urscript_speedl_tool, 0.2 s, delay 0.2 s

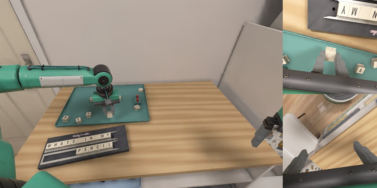R 361 326 186, 0 100 0, -91 0 42, 110. L -156 482 476, 0 100 1, -98 0 -17, 23. Base. Head 25 38. Camera 556, 0 61 79, 100 0 0

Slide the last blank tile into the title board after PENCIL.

speedl(in_tool([0.000, 0.000, 0.000, 0.00, 0.00, 0.00]), a=5) # right
rq_move(0) # right
speedl(in_tool([0.253, -0.079, 0.012, 0.00, 0.01, -0.07]), a=5) # left
rq_move(255) # left
set_base([0.000, 0.000, 0.00])
set_head([0.00, 0.00])
